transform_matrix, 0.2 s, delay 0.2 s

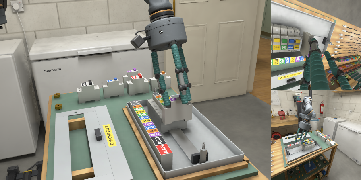R 688 -339 138, 6 -42 -91, 84 -47 27, 53. Base. Camera 440 -896 428, 21 89 -40, 97 -25 -5
matrix: 0.536 0.842 0.060 0.688 0.779 -0.465 -0.421 -0.339 -0.327 0.272 -0.905 0.138; gripper: 0.053
base: 0.000 0.000 0.000

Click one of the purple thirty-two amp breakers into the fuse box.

matrix: 0.535 0.843 0.061 0.689 0.779 -0.464 -0.421 -0.337 -0.327 0.273 -0.905 0.114; gripper: 0.043
